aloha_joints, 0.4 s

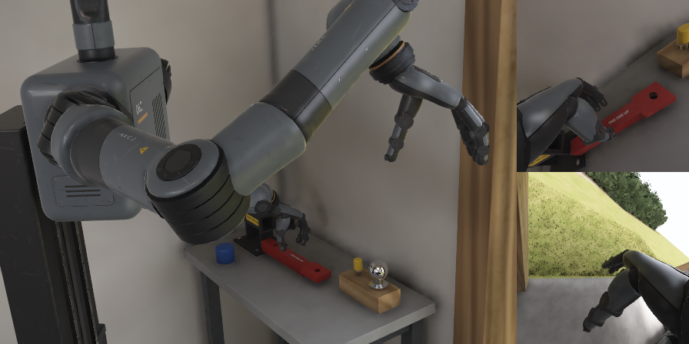R joints 63 62 -30 101 -117 92 -139, 584 -162 1413, 0 0 -100, 100 0 0, 96, tips 17 -13 122, 29 106 123, 6 107 125, -18 107 121. L joints -26 13 17 98 5 -44 26, 330 538 934, 0 1 -100, -76 -65 0, 43, tips 17 -17 123, 26 -77 124, 6 -76 124, -13 -40 66. Torso joints 927. Base. Camera 428 -1072 1713, -10 94 -33, 99 9 -7
[-0.453, 0.222, 0.298, 1.717, 0.080, -0.764, 0.448, 0.45, 0.017, -0.017, 0.123, 0.026, -0.077, 0.124, 0.006, -0.076, 0.124, -0.013, -0.040, 0.066, 1.097, 1.090, -0.529, 1.759, -2.043, 1.606, -2.429, 1.00, 0.017, -0.013, 0.122, 0.029, 0.106, 0.123, 0.006, 0.107, 0.125, -0.018, 0.107, 0.121, 0.927, 0.000, 0.000, 0.000]

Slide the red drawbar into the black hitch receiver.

[-0.427, 0.217, 0.297, 1.644, 0.069, -0.714, 0.444, 0.45, 0.017, -0.017, 0.123, 0.026, -0.077, 0.124, 0.006, -0.076, 0.124, -0.013, -0.040, 0.067, 1.098, 1.089, -0.529, 1.758, -2.044, 1.606, -2.430, 1.00, 0.017, -0.013, 0.122, 0.029, 0.106, 0.124, 0.006, 0.107, 0.125, -0.018, 0.107, 0.121, 0.927, 0.000, 0.000, 0.000]
